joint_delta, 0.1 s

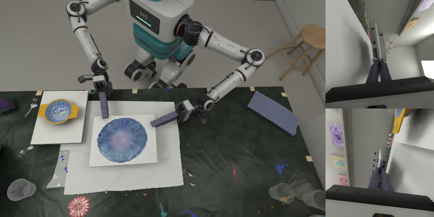R joints 91 5 -105 77 -36 -22 42, 621 229 83, 58 82 -1, 0 -1 -100, 11. L joints 83 105 -101 117 49 20 -57, 509 403 83, 92 -39 1, -1 -1 100, 11. Torso joints 99. Camera 717 562 809, -36 -23 -90, -66 75 7

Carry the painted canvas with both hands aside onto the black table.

R492503508503488502503492 L498505499502499507501489
